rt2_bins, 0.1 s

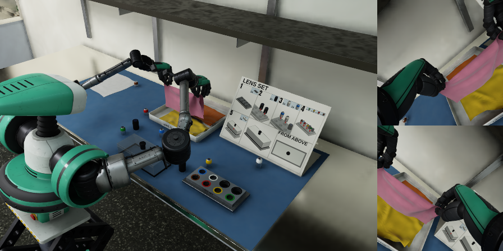R 716 -106 204, 28 9 -96, 94 17 29, 0, tips 16 42 123, 21 56 125, 4 57 125, -12 50 122, -28 53 109. L 717 87 200, 27 -7 -96, -95 16 -28, 0, tips 15 -40 124, 21 -53 126, 4 -52 124, -13 -47 122, -28 -49 109. Base. Camera -289 -949 906, 62 56 -55, 67 -75 0

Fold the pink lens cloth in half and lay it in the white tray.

0 135 128 126 130 122 128 255 128 128 128 128 128 128 128 128 128 128 128 128 128 128 128 135 127 127 127 124 128 255 128 128 128 128 128 128 128 128 128 128 128 128 128 128 128 128 128 128
